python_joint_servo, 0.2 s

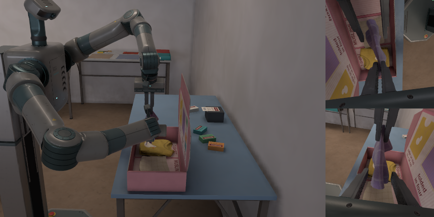R joints 67 55 -81 106 -51 45 -67, 556 -104 201, -3 88 -47, 100 3 0, 61. L joints 119 -4 -118 89 -60 81 -10, 545 -44 282, -1 29 -96, -100 -3 0, 8. Torso joints 750. Base. Camera 608 -1289 752, 0 94 -34, 100 1 3
right.servo_j([1.174, 0.955, -1.407, 1.857, -0.884, 0.780, -1.170])
right.gripper.move(0.061)
left.servo_j([2.084, -0.067, -2.064, 1.552, -1.043, 1.412, -0.170])
left.gripper.move(0.008)
torso.move(0.750)
base.move(0.000, 0.000, 0.000)

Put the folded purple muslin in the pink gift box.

right.servo_j([1.173, 0.955, -1.405, 1.854, -0.881, 0.782, -1.173])
right.gripper.move(0.054)
left.gripper.move(0.005)
